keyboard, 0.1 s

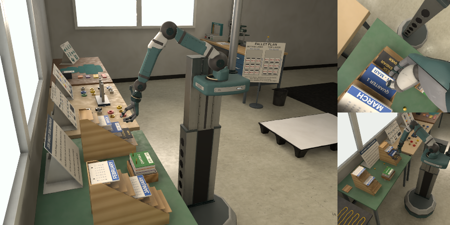R -264 705 1598, -80 58 -17, 56 81 17, 14, tips 15 32 124, 21 61 126, 4 62 125. Base. Camera 1750, 1 38 92, 100 -2 0

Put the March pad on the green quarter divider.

> a15 s4 l1
